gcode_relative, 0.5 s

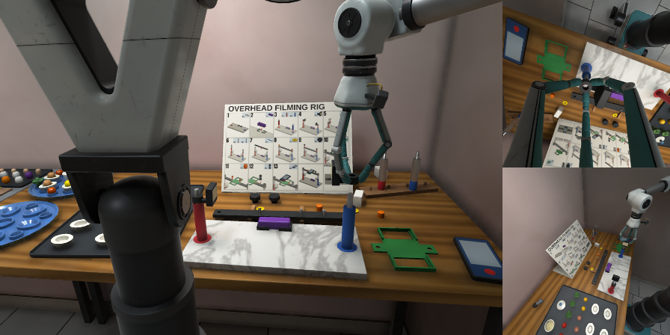R 271 -331 989, 1 0 -100, 21 98 0, 20, tips 0 -17 199, 13 7 199, -15 8 199. Base. Camera -368 -224 1253, 92 15 -35, 14 -99 -5

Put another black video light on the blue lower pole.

G91 G1 X-1.2 Y1.3 Z-19.5 A-0.1 B0.2 C1.3 S5.3
